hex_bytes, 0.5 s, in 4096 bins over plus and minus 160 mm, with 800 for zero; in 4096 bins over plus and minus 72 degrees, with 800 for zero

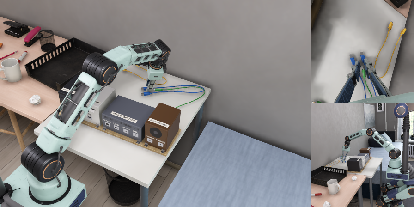R 9 1026 1288, -14 94 32, -12 -34 93, 16. Base. Camera 1815, 2 66 75, 100 -4 0

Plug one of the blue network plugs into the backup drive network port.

8328088747F2804811E1B800800800
